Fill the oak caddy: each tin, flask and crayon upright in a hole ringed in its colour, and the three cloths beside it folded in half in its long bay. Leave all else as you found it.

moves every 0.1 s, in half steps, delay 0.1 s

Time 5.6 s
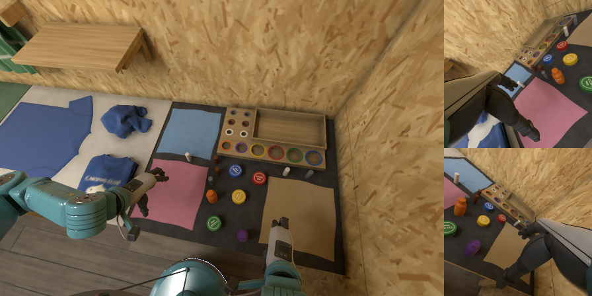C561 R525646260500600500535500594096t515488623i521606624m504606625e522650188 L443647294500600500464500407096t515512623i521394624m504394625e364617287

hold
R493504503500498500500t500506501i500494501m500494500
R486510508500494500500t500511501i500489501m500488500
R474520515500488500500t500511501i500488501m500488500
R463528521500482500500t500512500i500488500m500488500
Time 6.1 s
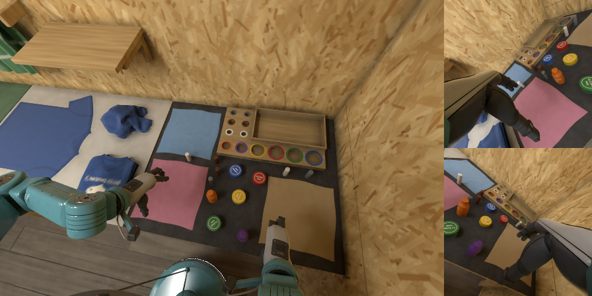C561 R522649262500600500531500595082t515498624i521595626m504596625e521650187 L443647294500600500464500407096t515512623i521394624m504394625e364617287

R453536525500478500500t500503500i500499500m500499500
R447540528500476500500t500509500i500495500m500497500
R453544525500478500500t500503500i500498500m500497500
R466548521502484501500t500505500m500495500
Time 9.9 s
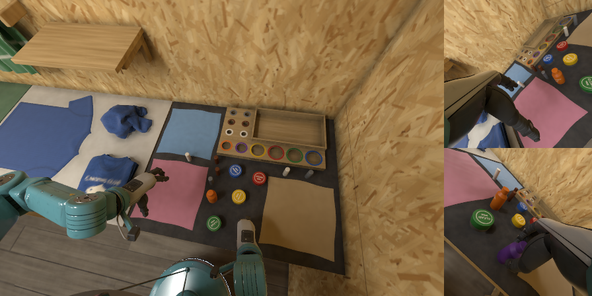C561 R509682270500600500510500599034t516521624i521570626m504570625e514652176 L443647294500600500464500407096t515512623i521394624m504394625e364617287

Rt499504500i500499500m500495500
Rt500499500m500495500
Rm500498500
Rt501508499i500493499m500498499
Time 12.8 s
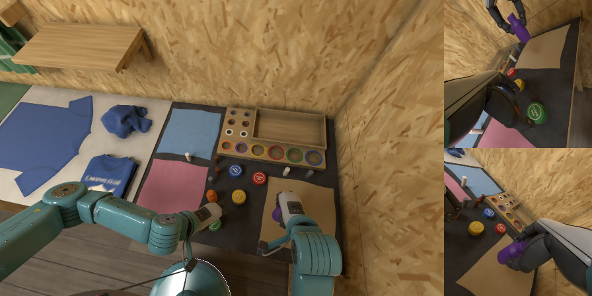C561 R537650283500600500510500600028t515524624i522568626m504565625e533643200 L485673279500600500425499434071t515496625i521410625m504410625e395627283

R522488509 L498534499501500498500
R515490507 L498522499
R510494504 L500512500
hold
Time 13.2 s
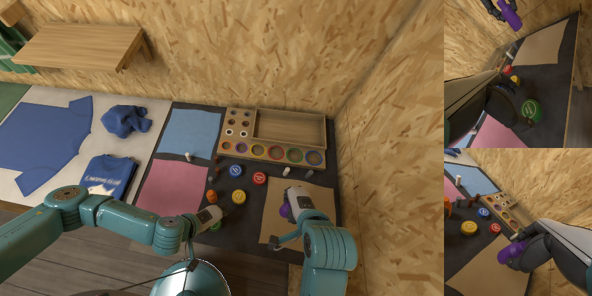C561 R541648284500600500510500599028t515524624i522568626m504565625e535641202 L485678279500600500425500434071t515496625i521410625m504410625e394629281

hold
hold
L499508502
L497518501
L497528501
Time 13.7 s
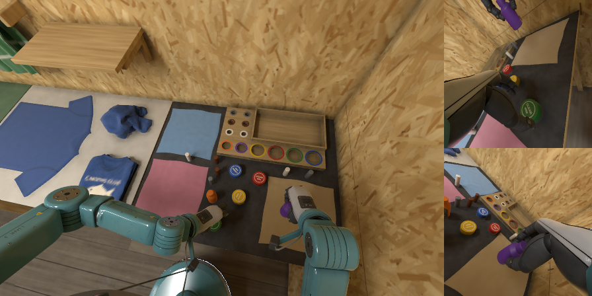C561 R541648284500600500510500599028t515524624i522568626m504565625e535641202 L485679279500600500425500434071t515496625i521410625m504410625e394629281

L498534499
L498532499
L500526500500502500500
L500518500
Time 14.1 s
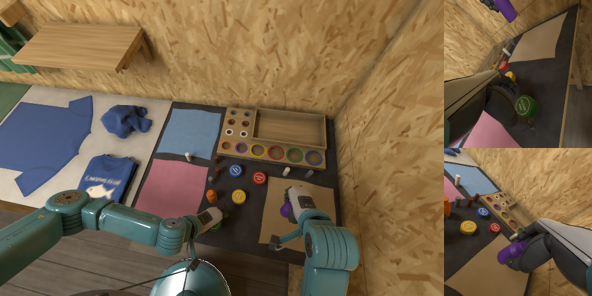C561 R541648284500600500510500599028t515524624i522568626m504565625e535641202 L484685279500600500425500434071t515496625i521410625m504410625e394631279

L498512499
L498506499
L500504500
hold
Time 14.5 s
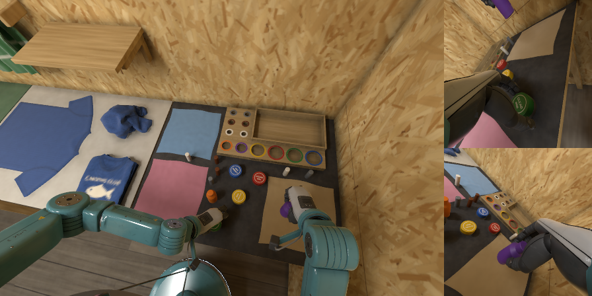C561 R541648284500600500510500599028t515524624i522568626m504565625e535641202 L484688279500600500424500435071t515496625i521410625m504410625e393632278

hold
hold
Lt500497499i500505500m500505500
hold
Lt500497500i500505500m500505500
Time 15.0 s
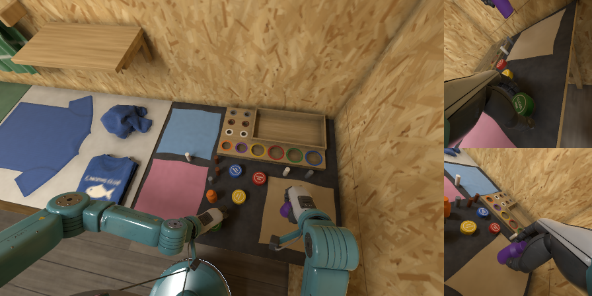C561 R541648284500600500510500599028t515524624i522568626m504565625e535641202 L484688279500600500424500435067t515494624i521413625m504412625e394632278

Lt500495500i500505500m500505500
Lt500495500i500505500m500505500
Li500505500m500505500
Rt503519495 Lt500496500i500505500m500505500
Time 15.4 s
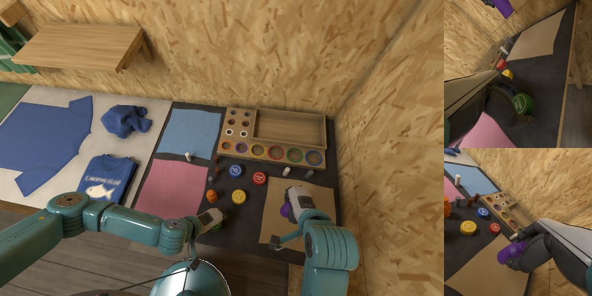C561 R541648284500600500510500599028t515524624i522568626m504565625e535641202 L484688279500600500424500435056t516489624i521419625m504419625e394632278

Lt500495500i500505500m500505500
Li500505500m500505500
Lt500496500i500505500m500505500
Lt500498500i500501500m500501500
Lt500491499i500504499m500502499
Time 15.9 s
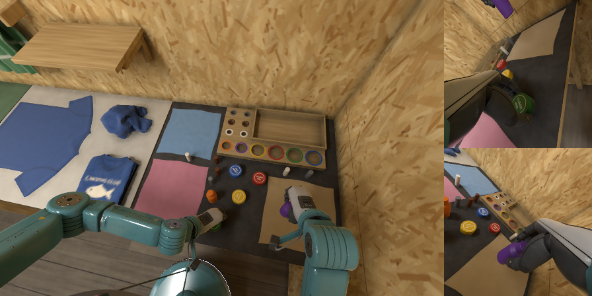C561 R541648284500600500510500599028t515524624i522568626m504565625e535641202 L484688279500600500424500435047t516486624i521424625m504424626e394632278

Lt500485498i500507499m500504499
Lt501483498i500509499
Lt501483497i500511498m500507498
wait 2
R496500500 L500488500
R490502501 L500474500
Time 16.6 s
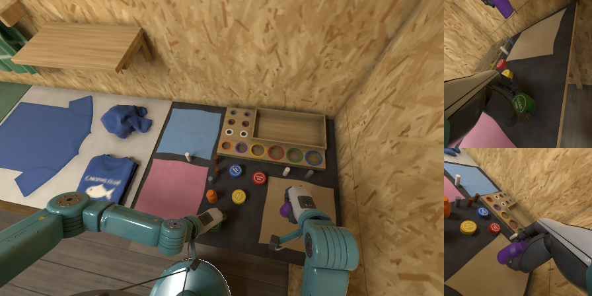C561 R541648284500600500510500599028t515524624i522568626m504565625e535641202 L484688279500600500424500435044t515484624i522425625m504424625e394632278

R485504502500498500500 L500458500
R480506502 L500446500e504478519
R475508498500496500500 L499430502e506472525
R472510499 L499420502e507470523
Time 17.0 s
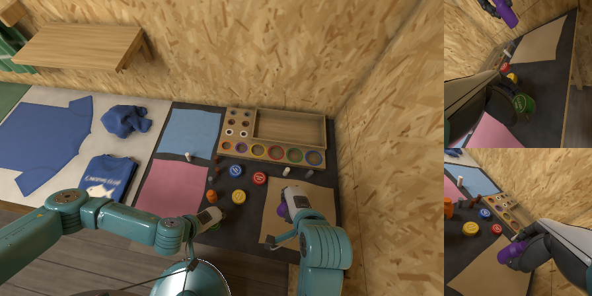C561 R537649285500600500509500600028t515524624i522568626m504565625e533642202 L484678279500600500424500435044t515484624i522425625m504424625e394628282

R471510501500496500500 L492418505e502470523
R471510501500496500500 L483422513e493468526
R468510501500496500500 L464438527
R468510501 L449452539
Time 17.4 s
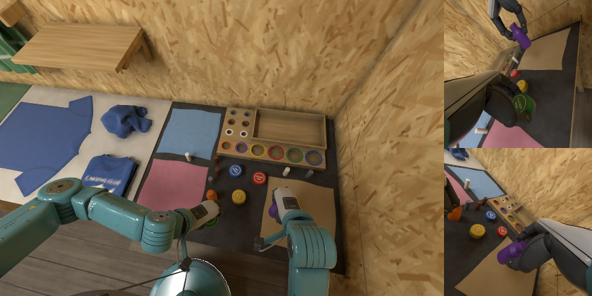C561 R532651284500600500506500600028t515524624i522568626m504565625e531643202 L482663281500600500424500435044t515484624i522425625m504424625e393623286

R469510500500496500500 L441470545
R469510500 L436484549
R471510501500496500500 L433490550
R470510502500496500500 L433490550
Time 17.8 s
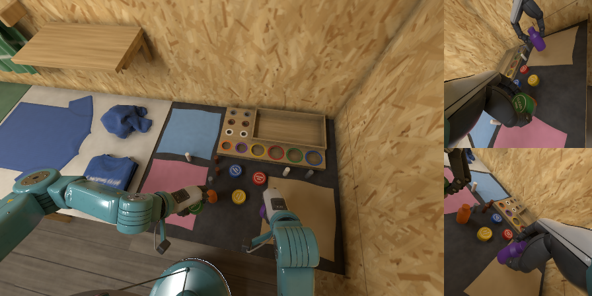C561 R525653284500600500504500600028t515524624i522568626m504565625e528645201 L468656291500600500424500435044t515484624i522425625m504424625e376617290

R470510502500496500500 L435492554499498502500e430470503
R469510500 L439492556e433468501
R472510499500498500500 L443494556e441472496
R474508500499496502500 L450498556e448476493
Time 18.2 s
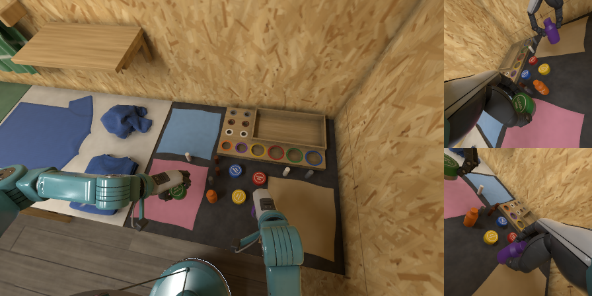C561 R518656285500600500501500600028t515524624i522568626m504565625e525647201 L455654302500600500425500434044t515484624i522425625m504424625e362611289

R476506501 L458498552
R480506502500498500500 L466498547
R484506499 L471500538
R488504500500498500500 L478500531
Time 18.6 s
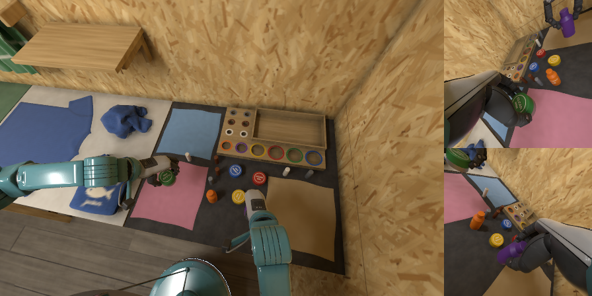C561 R514657285500600500499500600028t515524624i522568626m504565625e523647201 L446654313500600500425499434044t515484624i522425625m504424625e355608288

R491502499500498500500 L484500521
R493502500t501519495i498485495m501495498 L489500514
hold
L499500502
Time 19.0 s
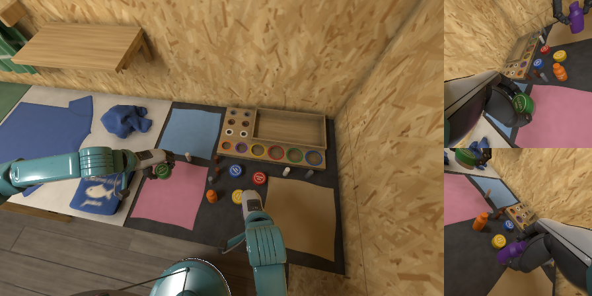C561 R512658285500600500498500600028t515523624i521568625m504565625e522648201 L443654317500600500425499434044t515484624i522425625m504424625e353607288

hold
Ri500486496
hold
R500498500 L500498500
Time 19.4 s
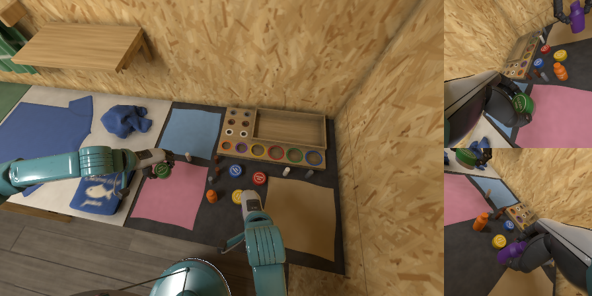C561 R512658285500600500498500600028t515523624i521568625m504565625e522648201 L443654317500600500425499434044t515484624i522425625m504424625e353607288

Re496508507 Le500502504
Re498514511 Lt502483498i499510498m501506499e498506506
R500498500e502518515 L500498500e497512508
Re506522520 L500496500e499516509
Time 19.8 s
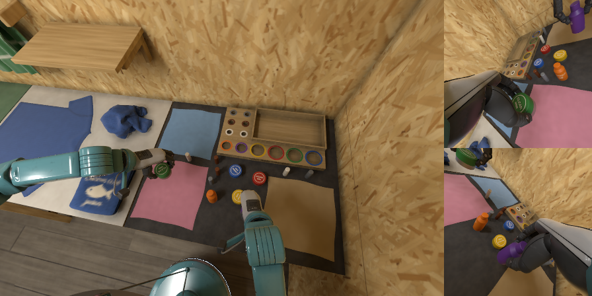C561 R512658285500600500498500600028t515523624i521568625m504565625e522649202 L443654317500600500425500434044t516484624i521425625m504424625e353607288

Re506526525 Le498520511
Re508530529 Le500522512
Re509532531 Le500524514
Re508532536 Le500526514
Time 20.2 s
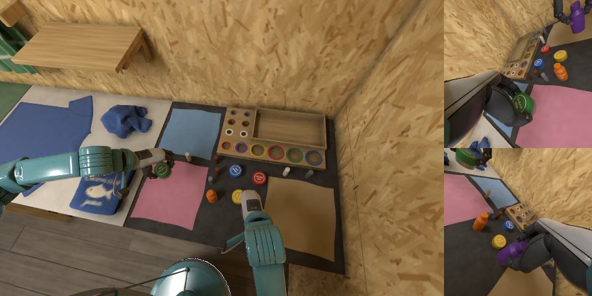C561 R512657285500600500498500600028t515523624i521568625m504565625e523655206 L443654317500600500425500434044t516484625i521425625m504424625e352611290

Re507532538 Le502526515
Re507530538 Le502526515
Re506528535 L500500500e503524514
R500500500e505524534 Le503522514
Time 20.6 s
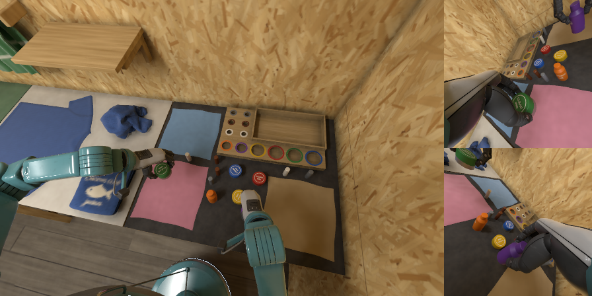C561 R512657285500600500498500600028t515523624i521568625m504565625e525662214 L443653317500600500425500434044t516484625i521425625m504424625e353617294

Re505520529 Le503520511
Re506516525 L500500500e504516509
R500502500 L500502500e502512508
R500502500
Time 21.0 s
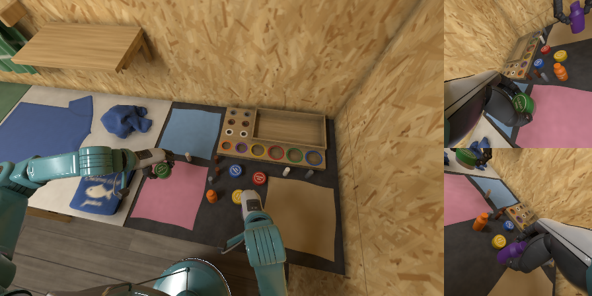C561 R512658285500600500498500600028t515523624i521568625m504565625e526667221 L443654317500600500425500434044t516484625i521425625m504424625e353622297

hold
hold
hold
hold
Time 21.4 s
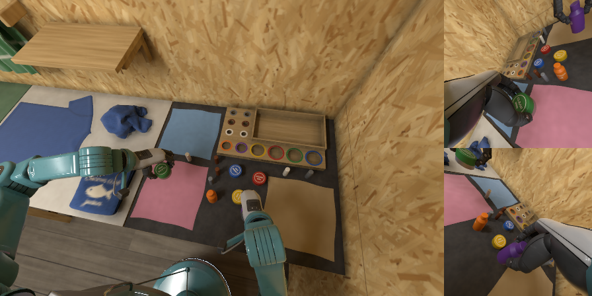C561 R512658285500600500498500600028t515523624i521568625m504565625e526667221 L443654317500600500425500434044t516484625i521425625m504424625e353622297

hold
R491494506500498500500e511492509 L491500499
R480488513500496500500e522482518 L482500498
R469482523500494500500e527472529 L471500498500502500500
R459478528500492500500e527464536 L463500498
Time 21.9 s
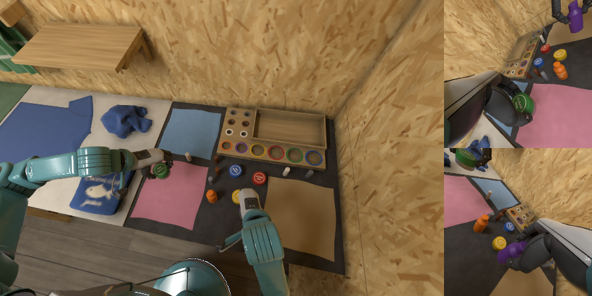C561 R510656286500600500497500600028t515523624i521568625m504565625e528665223 L441654317500600500425499434044t516484625i521425625m504424625e352622296

R446476537500488500500e526454545 L452500498500502500500
R433480546500486500500e523448550 L443500497500502500500
R426488550500488500500e516446550 L437500498500504500500
R425496552502488501500e498456548 L436500497
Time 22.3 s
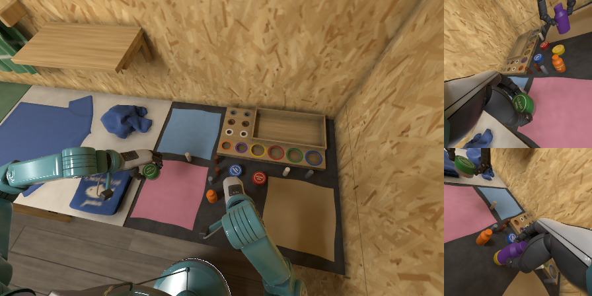C561 R497652295501600499488501599028t515523624i521568625m504565625e534653235 L430654316500600500424500435044t516484625i521425625m504424625e338618288

R423500551501486503500e486462545 L436500497500502500500
R423500551501486503500e487456546 L438502497500502500500
R427498548502486501500e491450544 L443500497500502500500
R433500543502488501500e489450540 L447500497
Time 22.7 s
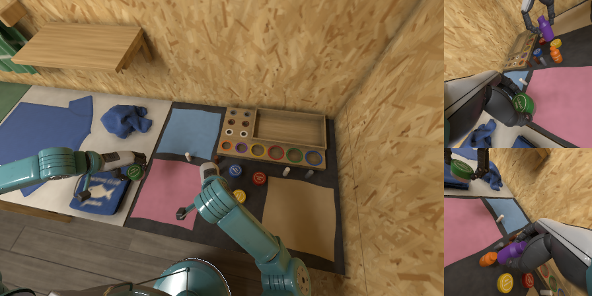C561 R481652306501600499479501598028t515523624i521568625m504565625e531643245 L416654316500600500422500437044t516484625i521425625m504424625e327612277

R442500539502490501500e486456534 L452500498500502500500
R451498533502492501500e484464530 L459500498
R460498527502492501500e481476523 L468500499
R467500522502494501500 L475500498498502499500
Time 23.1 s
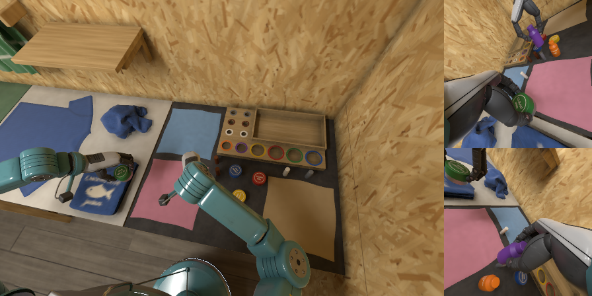C561 R470652313501600500473501596028t515523624i521568625m504565625e529636251 L407654315500600501422500438044t516484625i521425625m504424625e322607270

R476500516501496503500 L481500500
R482500510 L487500499
R492500505500498500500
R499500502 L497500501
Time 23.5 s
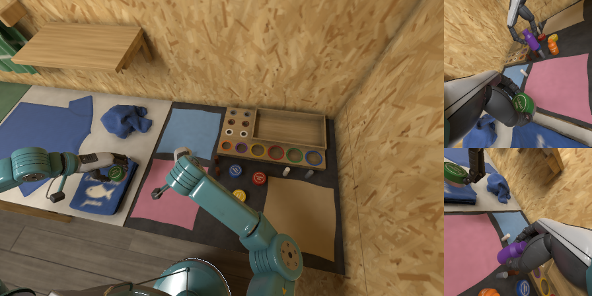C561 R464652317500600500469500595028t515523624i521568625m504565625e524634254 L403654315501600500421500439044t516484625i521425625m504424625e320605266

hold
L500500500
hold
B503498498
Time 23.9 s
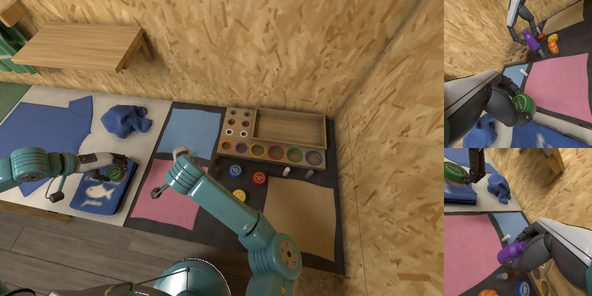C561 R464652317500600500469500595028t515523624i521568625m504565625e524634254 L403654315500600500421500438044t516484625i521425625m504424625e320605266

B510491494
Lt500483497 B520481488
B530472482
L506500502501500503500 B538466477
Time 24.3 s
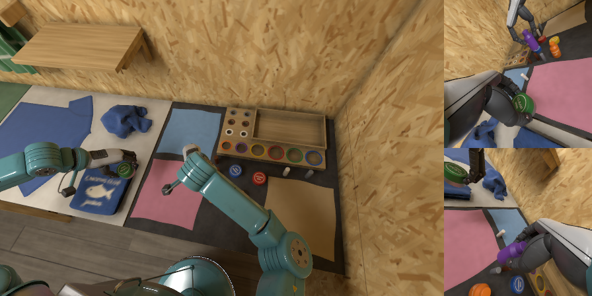C561 R478652320501600500472500596028t515523624i521568625m504565625e536634255 L417654321501600500419501441044t516484625i521425625m504424625e333604275

B542462474
B542461474
B540463476
L498498499 B535468478
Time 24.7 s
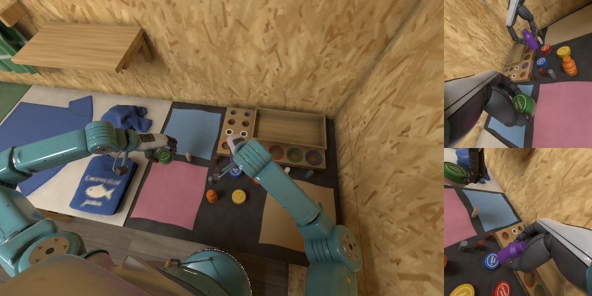C561 R512652328500600500480500598028t515523624i521568625m504565625e564634258 L451654333500600500415500448044t516484625i521425625m504424625e363605294

B528475482
B518483488
B508492495
hold
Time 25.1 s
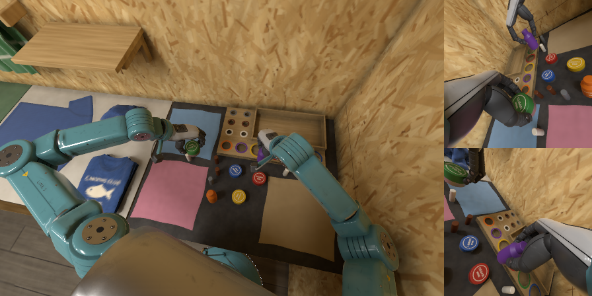C561 R528652330500600500484500599028t515523624i521568625m504565625e578634259 L468654338499600500413500451044t516484625i521425625m504424625e378605302

hold
hold
Rm500496499
hold
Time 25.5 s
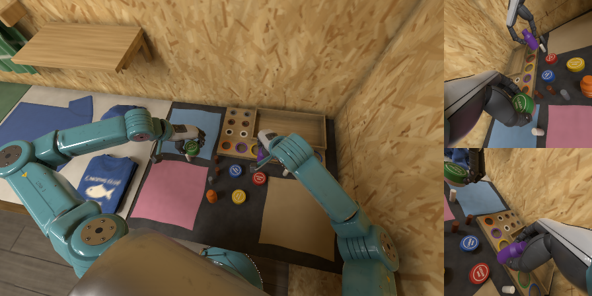C561 R527652330500600500484500599028t515523624i521568625m504565625e577634258 L466654338500600500413500451044t516484625i521425625m504424625e377605302

hold
R495502508500498500500
R487506520
R480512532500496500500
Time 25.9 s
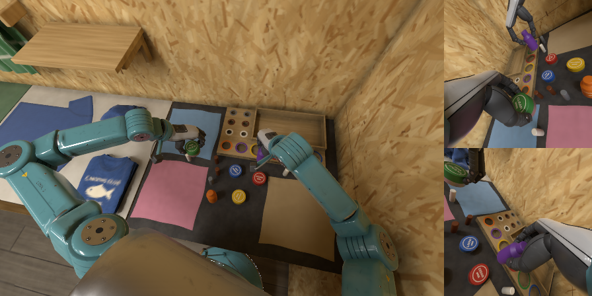C561 R526652332500600499483501599028t515524624i521568625m504566625e576634260 L467654338500600500413500451044t516484625i521425625m504424625e377605302

R473514542500494500500
R468516551501492503500e470474526
R462520556501490503500e472458530
R462522561502490501500e464452531
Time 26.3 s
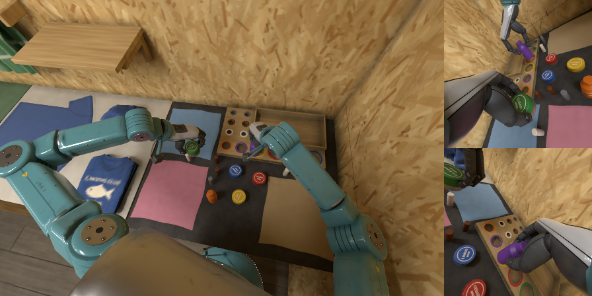C561 R521655341499600499479501598028t515524624i521568625m504566625e571631263 L467654338500600500413500451044t515484625i521425625m504424625e377605302

R462524561502490501500e455454531
R466532554502492501500e452462527
R473542547502494501500e452472520
R482548532502496501500e464486513
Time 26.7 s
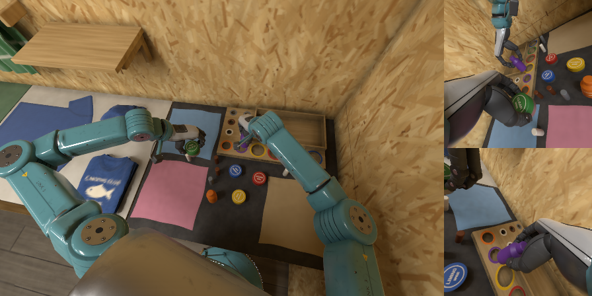C561 R512663354499600499472501596028t515524624i521568625m504566625e559620270 L467654338500600500413500451044t515484625i521425625m504424625e377605302

R489546517e478498505
R496542507502498501500e489504503
R498534503e494502501
R500526500e499502502
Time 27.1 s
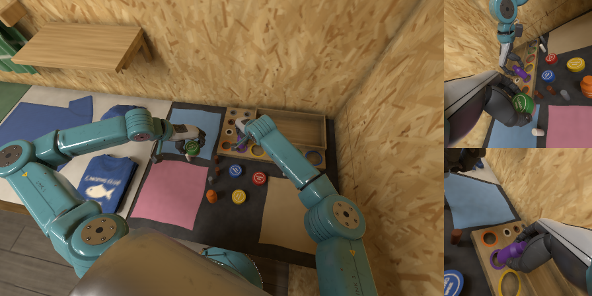C561 R511672356499600499470500595028t515524624i521568625m504566625e555620271 L467654338500600500413500451044t515484625i521425625m504424625e377605302

R500518500e499498502
hold
hold
Lt502483497
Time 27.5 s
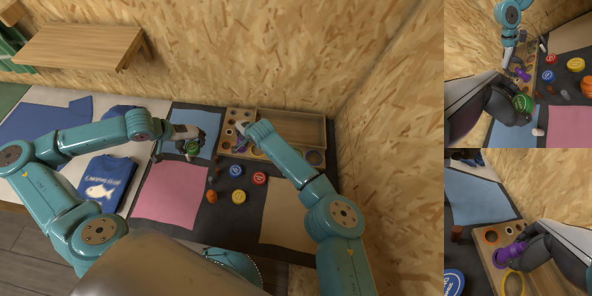C561 R511675356499600499470500595028t515524624i521568625m504566625e555620271 L467654338500600500413500451044t515484625i521425625m504424625e377605302

hold
hold
R500502500
R500506500
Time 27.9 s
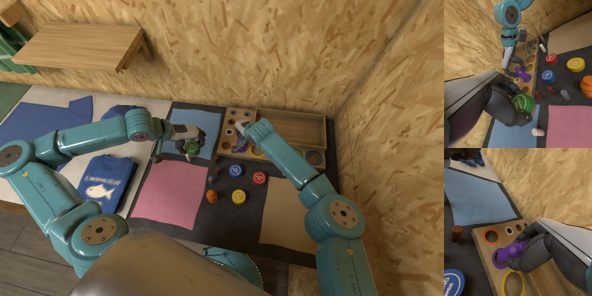C561 R511675356499600500470500595028t515524624i521568625m504566625e555620271 L467654338500600500413500451044t516484625i521425625m504424625e377605302

R500510500
R500512500
R500516500
R501516498
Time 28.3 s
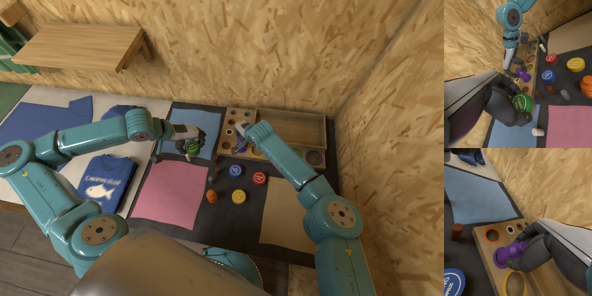C561 R511677357499600500470500595028t515524624i521568625m504566625e554621271 L467654338500600500413500451044t516484625i521425625m504424625e377605302

R501516498
R500512500
R500508500
R500506500
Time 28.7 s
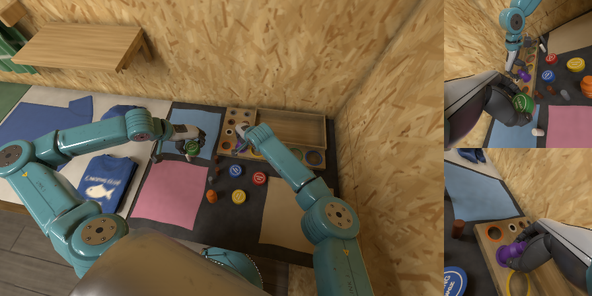C561 R511680356499600500470500595028t515524624i521568625m504566625e554623271 L467654338500600500413500451044t516484625i521425625m504424625e377605302

R500504500
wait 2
Rt501510498i500493498m500497499
Rt501500500i500499500m500499500
Rt500499500i500501500m500501500
Rt500499500i500502500m500502500
Rt500499500i500502500m500503500
Rt500498500i500503500m500503500
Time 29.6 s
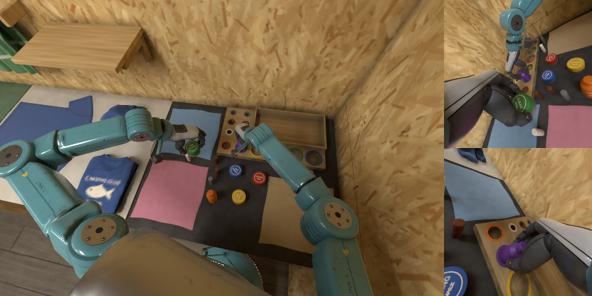C561 R511680356499600500470500595033t515521624i521570625m504568625e554623271 L467654338500600500413500451044t516484625i521425625m504424625e377605302

Rt500492500i500508500m500511500
Rt500491500i500509500m500512500
Rt500494500i500507500
hold
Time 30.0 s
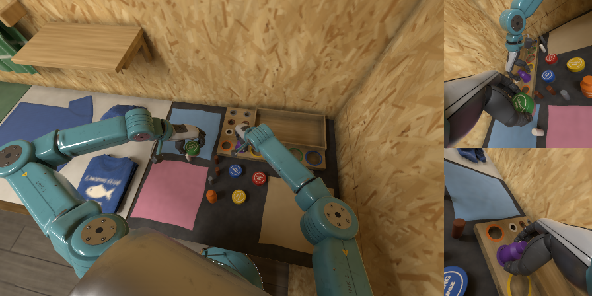C561 R511681356499600500470500595051t515513624i521579626m504579625e554623271 L467654338500600500413500451044t516484625i521425625m504424625e377605302

hold
hold
Lt500483497
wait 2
R500488500t501496500i500506500m500505500
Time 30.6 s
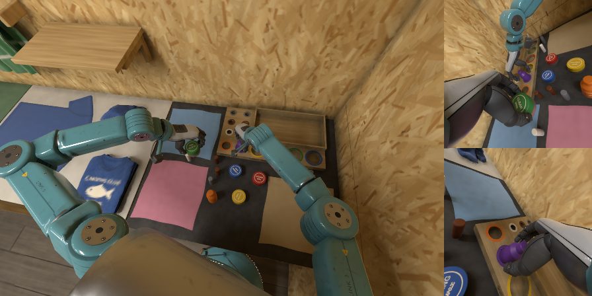C561 R511680356499600500470500595053t514513624i521580626m504581625e554623271 L467654338500600500413500451044t516484624i521425625m504424625e377605302

R500474500t501491500i500510500m500510500
R500460500i500509500
R500448500t500494500
R499432497
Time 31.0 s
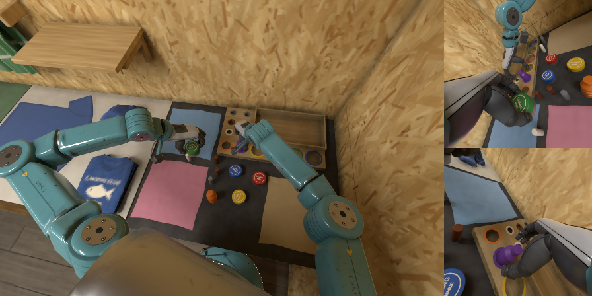C561 R511673356499600500470500595070t515504624i521590626m504590625e556619271 L467654338500600500413500451044t516484624i521425625m504424625e377605302

R496426491500504500500
R492450464498514499500e537468497
R483480437498524499500e546480491
R480498423500530500500
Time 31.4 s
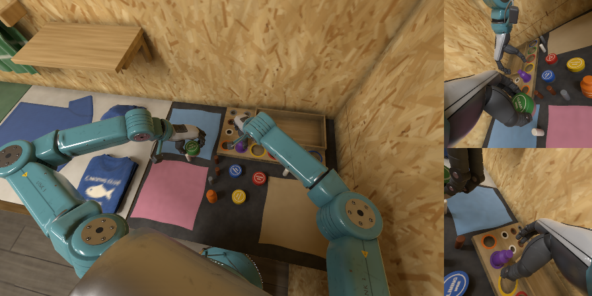C561 R510662351499600499477500597072t515503624i521590626m504590625e560614271 L467654338500600500413500451044t516484624i521425625m504424625e377605302

R477500420500530500500
R478506422498530499500
R480512431498530499500
R483528452498528499500
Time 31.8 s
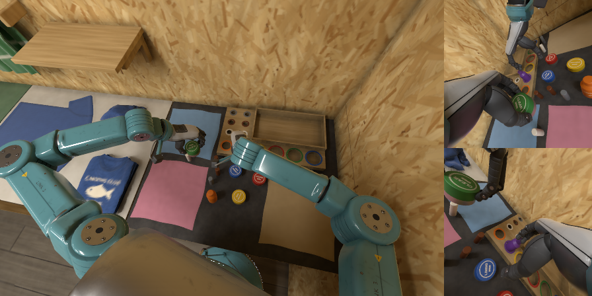C561 R505663333499600500502500600072t515503624i521590626m504590625e567614269 L467654338500600500413500451044t516484624i521425625m504424625e377605302

R491542473498526499500e482518503
R496548488498524499500
R499546497500522500500e479536499
R498540499500516500500e481544497
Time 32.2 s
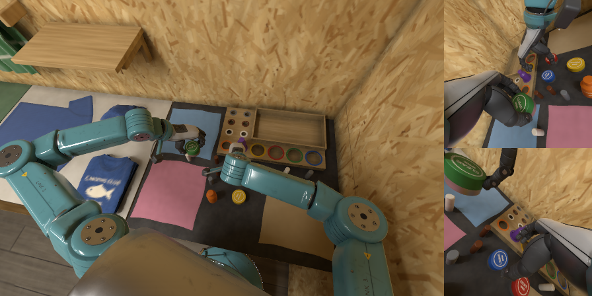C561 R504671329500600500518500598072t515503624i521590626m504590625e564617269 L467654338500600500413500451044t516484624i521425625m504424625e377604302

R500532500500512500500e483534497
R500522500500510500500
R500514500500506500500
R500508500
